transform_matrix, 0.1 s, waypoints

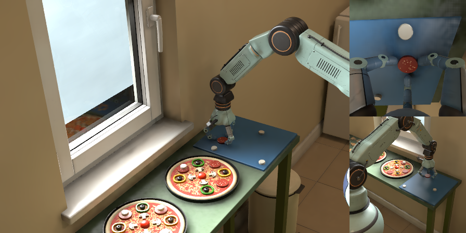R 565 -119 15, 0 0 -100, 76 -65 0, 48, tips 0 -32 133, 27 16 133, -28 16 133. Base. Camera -81 1436 1097, 42 -76 -50, -89 -46 -5
matrix: 0.647 0.762 0.001 0.565 0.762 -0.647 -0.003 -0.119 -0.002 0.003 -1.000 0.015; gripper: 0.048; thumb: 0.000 -0.032 0.133; index: 0.027 0.016 0.133; middle: -0.028 0.016 0.133
base: 0.000 0.000 0.000

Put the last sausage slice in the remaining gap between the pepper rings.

matrix: 0.652 0.758 0.004 0.565 0.758 -0.652 -0.004 -0.119 -0.001 0.006 -1.000 0.011; gripper: 0.043; thumb: 0.000 -0.032 0.132; index: 0.024 0.014 0.133; middle: -0.024 0.014 0.132
